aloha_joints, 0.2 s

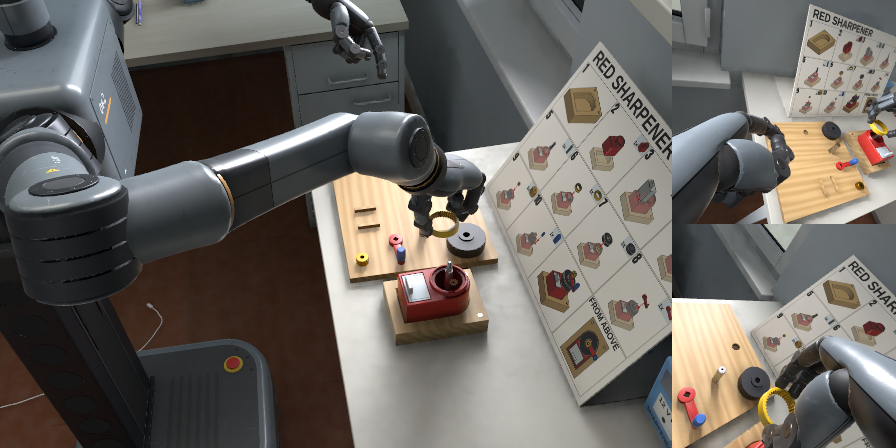R joints 114 89 -117 123 90 -35 25, 568 -214 1017, 0 0 -100, 85 53 0, 39, tips 17 19 123, 26 74 125, 6 74 124, -13 42 57. L joints 38 90 -37 115 -60 47 -134, 475 113 1066, -28 -77 -58, -93 7 35, 0, tips 35 -77 94, 30 -110 121, 6 -40 65, -13 -37 60. Torso joints 624. Base. Camera 389 -865 1690, 3 70 -71, 99 -12 -7
[0.664, 1.568, -0.651, 2.011, -1.047, 0.812, -2.335, 0.00, 0.035, -0.077, 0.094, 0.030, -0.110, 0.121, 0.006, -0.040, 0.065, -0.013, -0.037, 0.060, 1.982, 1.559, -2.035, 2.155, 1.566, -0.613, 0.435, 0.40, 0.017, 0.019, 0.123, 0.026, 0.074, 0.125, 0.006, 0.074, 0.124, -0.013, 0.042, 0.057, 0.624, 0.000, 0.000, 0.000]

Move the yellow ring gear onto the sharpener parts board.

[0.665, 1.568, -0.651, 2.011, -1.047, 0.813, -2.335, 0.00, 0.035, -0.077, 0.094, 0.029, -0.110, 0.120, 0.006, -0.040, 0.065, -0.013, -0.037, 0.060, 2.003, 1.410, -2.055, 2.210, 1.243, -0.669, 0.993, 0.25, 0.018, 0.030, 0.121, 0.026, 0.069, 0.124, 0.006, 0.067, 0.123, -0.013, 0.042, 0.056, 0.624, 0.000, 0.000, 0.000]
